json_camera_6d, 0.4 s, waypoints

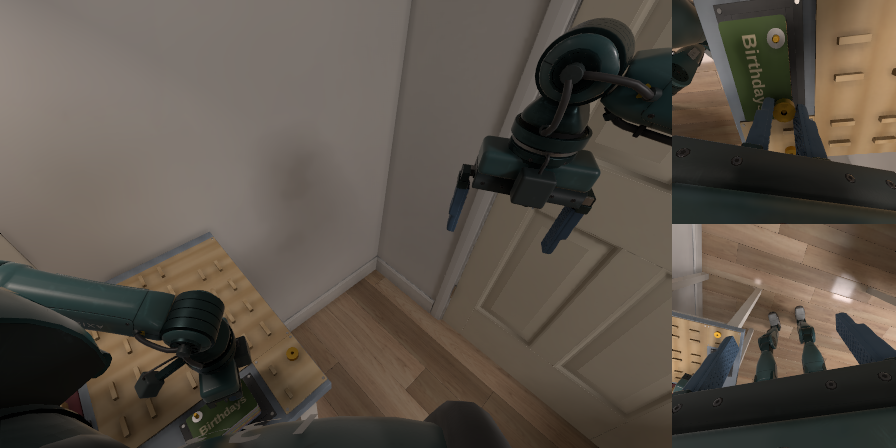R 219 10 419, 0 73 68, 94 23 -25, 110. L -176 273 533, 1 73 68, -37 -63 68, 23. Base. Head 20 43. Camera 628, 0 -73 -68
{"right": {"position": [0.219, 0.010, 0.419], "rotation": [0.345, -0.640, 0.686, 0.939, 0.235, -0.252], "gripper": 0.110}, "left": {"position": [-0.176, 0.273, 0.533], "rotation": [-0.929, 0.258, -0.266, -0.371, -0.634, 0.679], "gripper": 0.023}, "base": [0.000, 0.000, 0.000], "head": [0.352, 0.751]}

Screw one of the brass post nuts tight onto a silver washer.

{"right": {"position": [0.219, 0.010, 0.418], "rotation": [0.345, -0.640, 0.686, 0.939, 0.235, -0.253], "gripper": 0.110}, "left": {"position": [-0.176, 0.274, 0.534], "rotation": [-0.929, 0.252, -0.272, -0.371, -0.636, 0.677], "gripper": 0.034}, "base": [0.000, 0.000, 0.000], "head": [0.349, 0.750]}
